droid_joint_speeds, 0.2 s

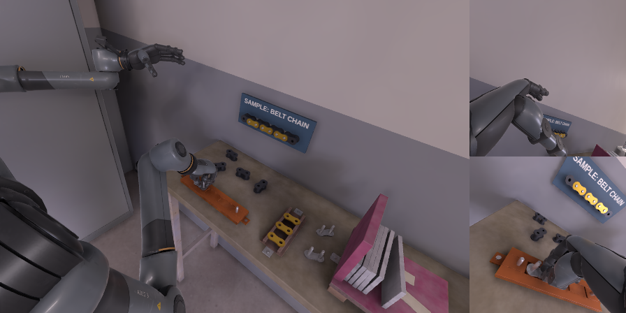R joints 13 16 -38 115 -14 -94 61, 529 -104 33, 8 2 -100, 94 -34 7, 0, tips 16 38 124, 24 52 125, 6 56 125, -14 43 56. L joints 46 73 -47 97 8 27 139, 628 126 365, -3 -98 -19, -92 10 -39, 96, tips 17 13 122, 29 -106 123, 6 -107 125, -18 -107 121. Torso joints 648. Base. Camera 92 -439 568, 72 36 -60, 52 -85 10

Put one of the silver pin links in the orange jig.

[0.00, 0.00, 0.00, 0.00, 0.00, 0.00, 0.00, 0.99, 0.000, -0.010, 0.001, 0.000, 0.006, 0.000, 0.000, 0.012, -0.001, 0.000, 0.000, 0.000, 0.00, 0.00, 0.00, 0.00, 0.00, 0.00, 0.00, 0.00, 0.000, 0.000, 0.000, 0.000, 0.000, 0.000, 0.000, 0.000, 0.000, 0.000, 0.000, 0.000, 0.000, 0.000, 0.000, 0.00]
